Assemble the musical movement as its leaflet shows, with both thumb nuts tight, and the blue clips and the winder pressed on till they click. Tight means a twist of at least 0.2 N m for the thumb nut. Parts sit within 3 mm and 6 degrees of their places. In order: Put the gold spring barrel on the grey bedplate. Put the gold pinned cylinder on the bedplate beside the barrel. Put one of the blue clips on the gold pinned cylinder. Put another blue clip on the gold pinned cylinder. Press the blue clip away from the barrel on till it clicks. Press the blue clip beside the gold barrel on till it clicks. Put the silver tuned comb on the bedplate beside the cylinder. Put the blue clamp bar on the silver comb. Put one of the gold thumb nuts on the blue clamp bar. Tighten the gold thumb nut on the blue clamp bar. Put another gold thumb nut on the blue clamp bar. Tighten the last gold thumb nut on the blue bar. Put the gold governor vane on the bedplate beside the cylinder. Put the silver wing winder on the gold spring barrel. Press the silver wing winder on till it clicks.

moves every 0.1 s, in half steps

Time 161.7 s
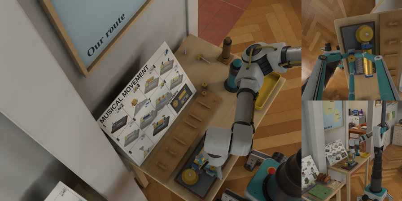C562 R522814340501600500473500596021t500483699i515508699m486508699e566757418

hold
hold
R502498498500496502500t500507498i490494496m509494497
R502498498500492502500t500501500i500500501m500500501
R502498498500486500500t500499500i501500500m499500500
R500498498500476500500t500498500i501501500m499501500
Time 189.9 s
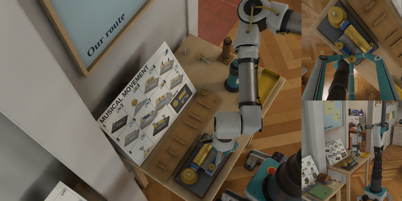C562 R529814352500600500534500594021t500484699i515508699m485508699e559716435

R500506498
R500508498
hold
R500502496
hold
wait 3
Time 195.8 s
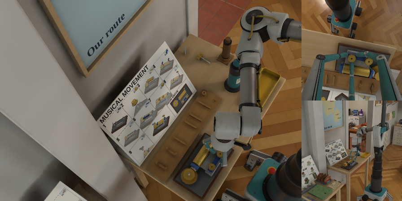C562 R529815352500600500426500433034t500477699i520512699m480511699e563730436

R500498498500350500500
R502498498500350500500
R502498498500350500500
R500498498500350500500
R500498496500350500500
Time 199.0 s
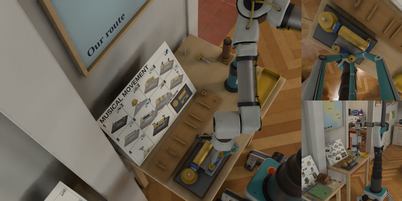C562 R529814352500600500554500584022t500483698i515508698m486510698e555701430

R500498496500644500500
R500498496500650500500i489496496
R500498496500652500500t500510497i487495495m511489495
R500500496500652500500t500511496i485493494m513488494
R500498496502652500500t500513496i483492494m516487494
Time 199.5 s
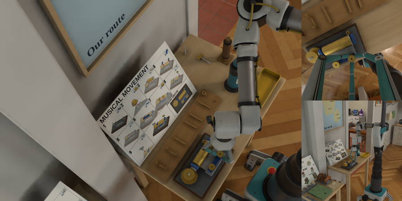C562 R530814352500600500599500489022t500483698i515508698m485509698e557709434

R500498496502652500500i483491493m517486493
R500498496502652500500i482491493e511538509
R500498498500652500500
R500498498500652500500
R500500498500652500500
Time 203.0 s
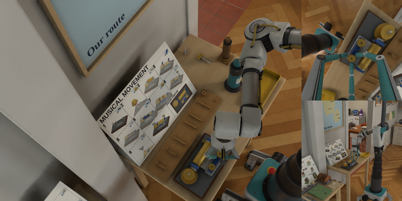C562 R529814352500600500419500559030t500478699i518510699m481511699e569743435

R500498496500352500500i502501501e475436510
R500498496500352500500t500499501m499501501
R500498498500352500500
R500498498500350498500
R500498498500350498500
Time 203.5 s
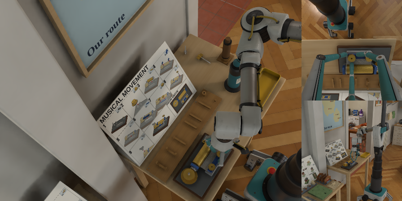C562 R529814352500600500408500460035t500476700i520512700m479512700e564731436

R500500498500350500500
R500498498500350500500e484446499
R502498498500350500500
R500498498500350500500
R502500498500352500500
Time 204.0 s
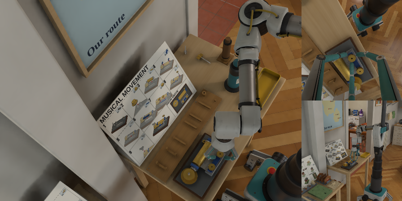C562 R529814352500600500489500401035t500476700i520512700m479512700e560721436

R500498498500352500500
R500498498500352500500
R500498496500350500500e487448491
R502500496500350500500
R500498498500350500500
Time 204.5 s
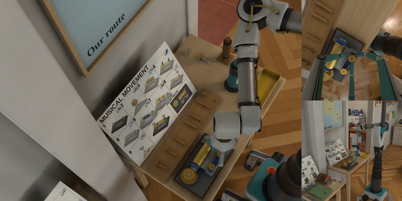C562 R529814352500600500586500450035t500476700i520512700m479512700e558712434

R502498498500350500500
R500498498500350500500
R500498498500350500500
R500498498500352500500
R500498498500356500500
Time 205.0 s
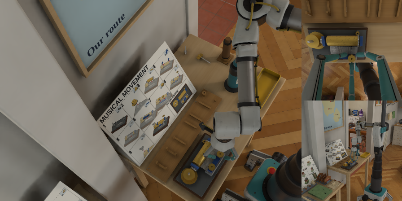C562 R529814352500600500587500550035t500476700i520512700m479512700e556704431

R502498496500372500500
R502500496500394500500
R502500498500432500500e498482494
R500498498500464500500
R500498498
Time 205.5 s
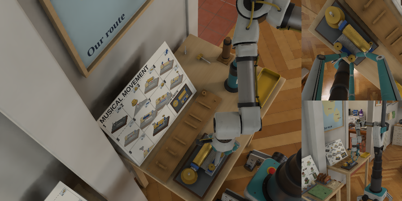C562 R529814352500600500537500593035t500476700i520512700m479512700e555699429

hold
hold
hold
Rt500506500i495497500m506497500
Rt500512500i490495500m510494500
R500498498500502500500t500505498i494497498m506496498
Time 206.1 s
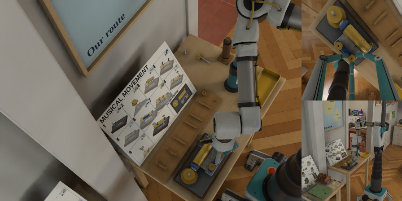C562 R529814352500600500535500594023t500482700i516509700m484509700e555699429

Rt500509496i488493495m512493495
Rt500515494i481488492m520488491
R500498498500508500500t500516495i480489492m520488492
R500498498500534500500m520489492
R500498498500566500500
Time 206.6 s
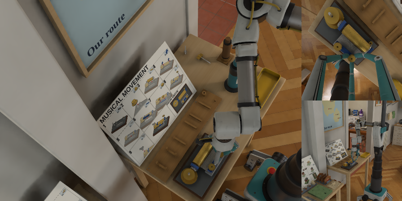C562 R529815352500600500544500590021t500483698i514508699m486509699e555700430

R500498498500602500500
R500498498500628500500m519488492
R500498498502642500500
R500498498502650500500
R500498498502652500500e507532510
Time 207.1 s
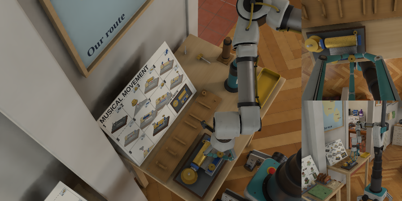C562 R529815352500600500598500521021t500483698i515508699m486509699e556706432

R500498498500652500500
R500498498500652500500
R500498498500652500500
R500498496502652500500
R500498498502652500500
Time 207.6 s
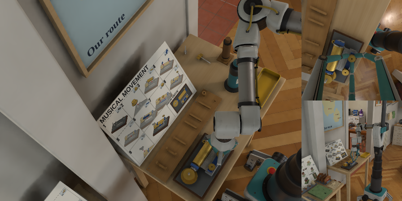C562 R529815352500600500573499432021t500484698i515508699m486509699e559714435

R500498496502652500500m519486491
R500498498500652500500
R500498498500652500500e512542505
R500498498500652500500
R500498498502652500500
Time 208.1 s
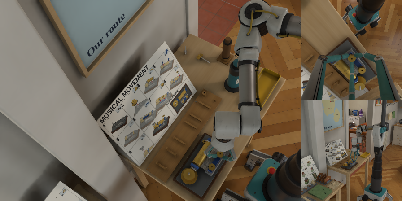C562 R529815352500600500466500406020t500483699i515508699m486509699e561723436

R500498498502652500500
R500498498502652500500
R500498498500652500500
R500498498500652500500
R500498498500652502500i479490492m518487492
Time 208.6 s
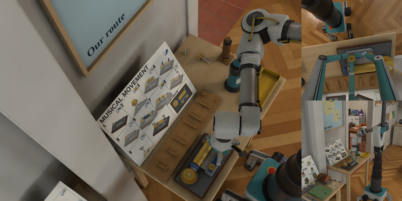C562 R529815352500600500401500484020t500483699i515508699m486509699e565734436

R500498498502652500500e522554494
R500498498502652500500
R500498498500652500500
R500498498500648502500
R500498498500630502500e521552486
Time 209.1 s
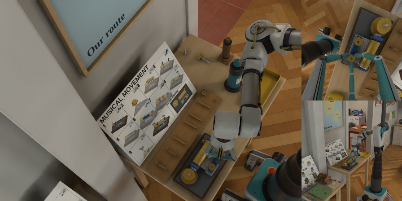C562 R529815352500600500438500578020t500483699i514508699m486508699e570747434

R500498498502608500500
R500498498502570500500
hold
hold
hold
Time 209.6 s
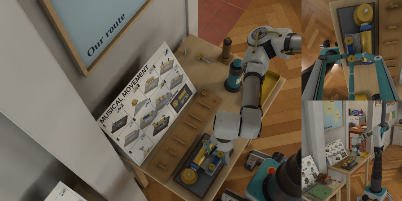C562 R529815352500600500472500596020t500483699i514508699m485508699e572752432

hold
R500496498500496500500t500511497i485492495m514491495
R500496498500492500500t500504499i495497498m505497498
R500498498500486500500t500499500i501500500m499500500
R500498496500476500500t500499500i501501500m499501500
R502498496500454500500t500499500i501501500m499501500
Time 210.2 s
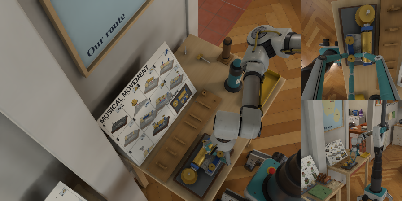C562 R529815352500600500468500595024t500481699i515509699m484508699e572752433

R502498496500428500500t500498500i502501500m499501500
R502498498500398500500t500497500i503501500m498502500e481452515
R500498498500374500500
R500498498500360500500i502501500m498502500
R500500498500354500500t500499500i502501500
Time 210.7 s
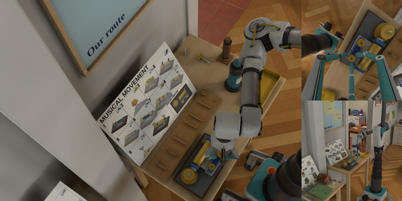C562 R529814352500600500414500551031t500478699i519510699m481511699e568743435

R502500498500352500500i502501500m499501500
R502498498500350500500t500499500i501501500e479438508
R502498496500350498500
R500498498500350498500
R500498498500352500500
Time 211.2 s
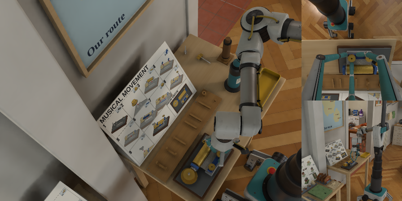C562 R530814352500600500408500460034t500476699i520512699m480512699e564731436

R500498498500352500500
R500498498500352500500
R502500496500350500500e484446495
R500498496500350500500
R500498498500350500500
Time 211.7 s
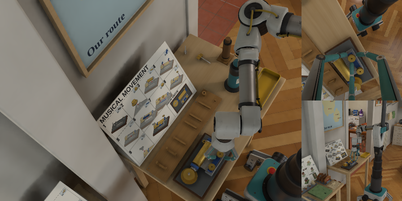C562 R529815352500600500499500400034t500476699i520512699m480512699e560721436

R500498498500352500500
R500500498500352500500
R500498498500352500500
R502500498500352500500
R500498498500352500500
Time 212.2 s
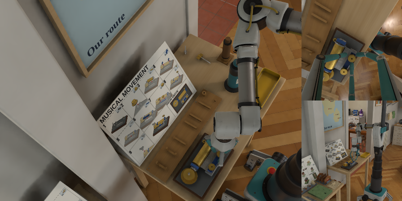C562 R529815352500600500586500448034t500476699i520512699m480512699e558712434

R502498498500350500500e489454487
R502498498500350500500
R500498498500350500500
R500498498500352500500
R500498496500356500500
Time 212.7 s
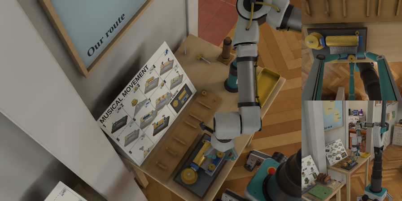C562 R530815352500600500588500548034t500476699i520512699m480512699e556703431

R500498496500372500500
R502500496500394500500
R500500498500432500500
R500498498500464500500
hold
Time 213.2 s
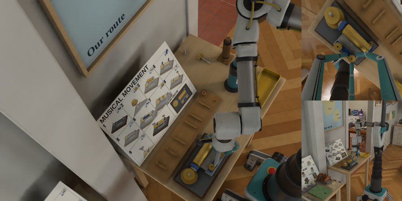C562 R529815352500600500538500592034t500476699i520512699m480512699e555699429

hold
hold
hold
Rt500504500i496498500m504498500
R502500498500502500500
Rt500504500i496498500m504498500
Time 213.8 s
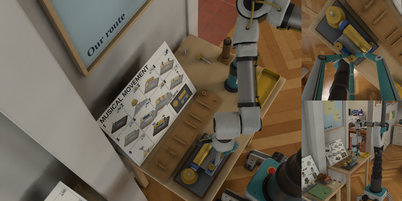C562 R529814352500600500537500593026t500480699i517510699m483510699e555699429

Rt500501500i499500500m501499500
R500498498500502500500t500511497i486492495m514491495
R500498498500508500500t500528489i465480483m535480483
R500498498500536500500t500542479i449471467m551471467
R500498498500570500500t500540480i450472468m549471468
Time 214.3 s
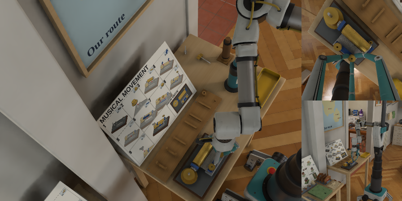C562 R530815352500600500546500589019t500485697i515508698m487509698e555700430

R500498498500608500500t500537483i452473471m546472471e505516510
R500496500500634500500m546471471
R500496498502650500500i451473470
R500498498502658500500
R502496498502660500500t500536483i452474471m546471471
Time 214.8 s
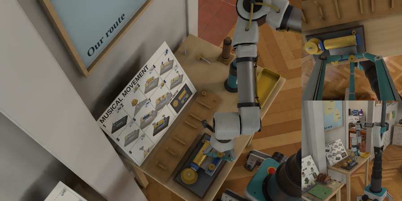C562 R529815352501600500599499513019t500485697i514508698m487509698e556705432

R502496498500660502500
R502496498500658502500
R502496498500658500500
R502496498500660500500
R502496498500660500500
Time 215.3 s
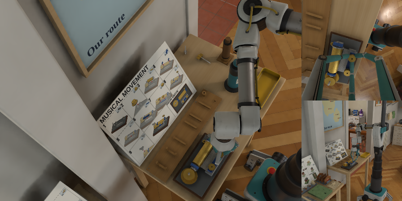C562 R529815352500600500565500424019t500485697i514509698m487509698e559714435

R502496498502660500500
R502496496502658500500e513544507
R502496496500658500500
R500496496500658500500
R500496496500658500500
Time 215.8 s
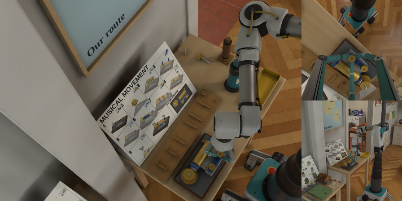C562 R530815352500600500460500408019t500485697i514509698m486509698e562725436

R500496496502654500500
R500496496502634500500
R500496496502610500500e512532501
R500496496500588500500
R500496496500576500500t500536484i451474470m546470470
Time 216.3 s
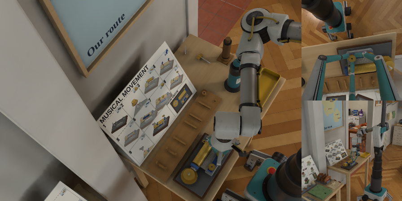C562 R530815352500600500402500479019t500485697i515507698m488510698e565734436

R500496496500570500500
R500496496500568500500i449477470m544468471
R500496496500568500500
R500496494500568500500t500535484i448480471m540466472
R500496494500566500500i449481472m539466473
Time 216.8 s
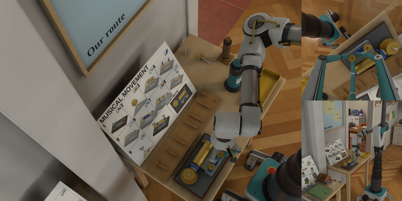C562 R530815353500600500404500526019t500484697i517505698m490511698e567739436

R498496494500562500500t500534485i448482472m538466473
R498496494502544500500
Ri448483472m538464473
R500496498
Ri450487473m538461472
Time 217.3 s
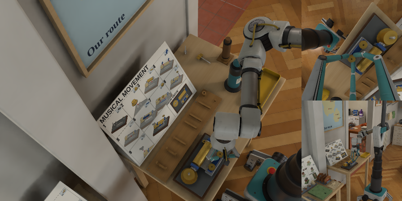C562 R529815352500600500412500548019t500484697i515504698m489512698e568743435

Rt501533486i451488474m537461473
Rt501532486i451489474m536461473
R500498500500510500500i451490475m535460474
R500498500500524500500t501532487m534460474e504504504
R500500500500530500500t501532486i450490474m535459473
R502500500500524500500t501533486i449491474m535458473
Rt501533486i449492474m534457473
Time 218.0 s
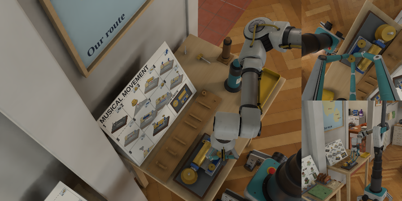C562 R529815352500600500419500558019t500484697i515504698m488512698e568744435

Rt501533486i449493474m534456472
hold
hold
R502500500500490500500t500517494i473493489m521477488
R502500500500480500500t500500501i500500501m501500500
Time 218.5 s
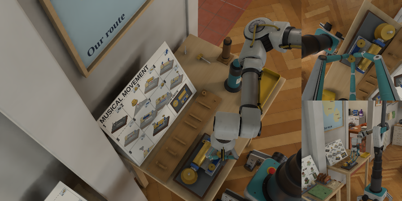C562 R529815352500600500419500559019t500484697i515504698m488512698e568744435

R502500500500474500500t500499500i501501500m499500500
R502500500500478500500t500499500i501501500m499501500
R500500498500486500500t500499499i500501499m499501500
R500500498500492500500t500498500i501501500m498501500
hold
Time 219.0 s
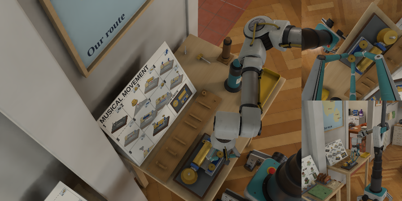C562 R529815352500600500412500547026t500480698i518505698m486514699e568742435

Rt500499500i500501500
hold
Rt500501500
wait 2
R500478498t500502500i499500500m501499500
R500460502502498500500
R494446529502492500500
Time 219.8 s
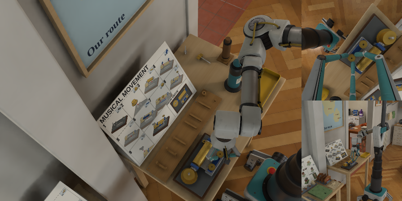C562 R529813352500600500412500547026t500481698i518506699m485514699e568741436

R491448563502482500500t500501499
R482464604500472500500t500498500i502503500m497499500
R478480632500464500500t500496501i502504500m496499500e559452592
R475492648500458500500i502504501m496499501e569452593
R474496654500456500500t500498501
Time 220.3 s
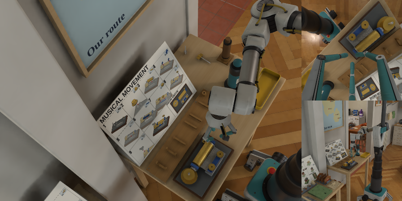C562 R526806369500600500405500532030t500479698i519509699m482513699e575733450

R474500656500456500500t500499501
R474500656500458500500m499499500
R476502658502460500500
R480502656502462500500
R482504658502464500500
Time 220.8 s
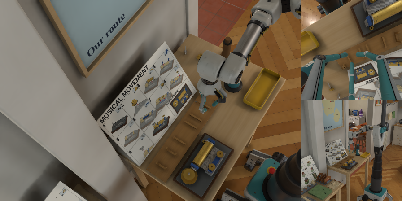C562 R521806402500600500400500503032t500478700i520511700m480511700e591726464

R486504658500468500500
R490506657500472500500e559476536
R492508657500476500500e557478532
R496510659502478500500e550482526
R498514659502482502500e544490521
